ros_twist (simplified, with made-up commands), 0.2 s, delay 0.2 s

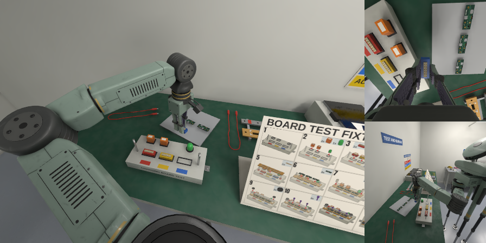R 659 -23 112, 1 0 -100, 76 -65 1, 19. Base. Head -3 43. Camera 239 -4 533, 73 -4 -69, -5 -100 0

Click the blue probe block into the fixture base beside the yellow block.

twist: {linear: {x: -0.202, y: -0.011, z: 0.057}, angular: {x: 0.01, y: 0.00, z: 0.67}}
gripper: {position: 0.000}
cmd_vel: {linear: {x: 0.000, y: 0.000}, angular: {z: 0.00}}
head: {pan: 0.00, tilt: 0.00}
